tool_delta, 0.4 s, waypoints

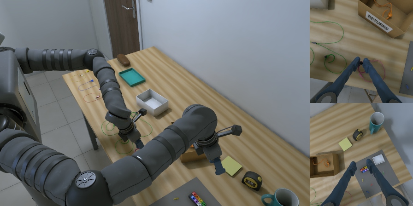R 186 702 497, 33 94 8, 23 0 -97, 34. L -94 838 699, 25 95 18, 59 0 -81, 10. Camera 917, -2 64 77, 100 4 0

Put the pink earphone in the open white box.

R500500500500500500500 L501488325501504501490
